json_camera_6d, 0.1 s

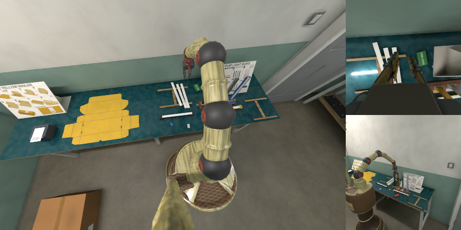R 132 -372 1076, 5 24 97, 99 -15 -1, 30. Base. Head -9 64. Camera 1720, 0 -43 -90
{"arm": {"position": [0.132, -0.372, 1.076], "rotation": [-0.139, -0.961, 0.241, 0.989, -0.147, -0.014], "gripper": 0.030}, "base": [0.000, 0.000, 0.000], "head": [-0.151, 1.121]}

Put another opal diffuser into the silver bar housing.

{"arm": {"position": [0.104, -0.357, 1.124], "rotation": [-0.177, -0.923, 0.340, 0.984, -0.169, 0.054], "gripper": 0.030}, "base": [0.000, 0.000, 0.000], "head": [-0.150, 1.121]}
